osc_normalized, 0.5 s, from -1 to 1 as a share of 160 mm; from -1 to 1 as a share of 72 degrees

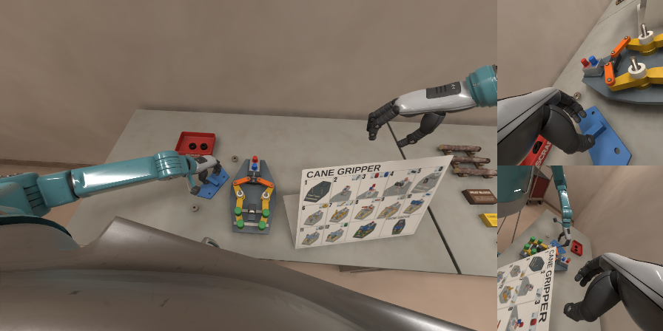R 464 -210 1112, 1 0 -100, 19 98 0, 44, tips 15 17 124, 24 76 125, 7 76 125. L 396 247 821, 0 -1 -100, -95 32 0, 34, tips 15 -22 124, 23 -71 125, 6 -71 125. Base. Head 16 57. Camera 111 19 1425, 52 15 -84, 27 -96 0

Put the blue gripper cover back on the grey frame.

[0.000, 0.000, 0.000, 0.000, 0.000, 0.000, 0.09, 0.000, 0.000, 0.000, 0.000, 0.000, 0.000, 0.000, 0.000, 0.000, 0.004, 0.007, -0.050, 0.000, -0.002, 0.005, 0.30, 0.000, 0.000, 0.000, 0.000, 0.000, 0.000, 0.000, 0.008, 0.000, 0.000, 0.000, 0.000, 0.000, 0.000]
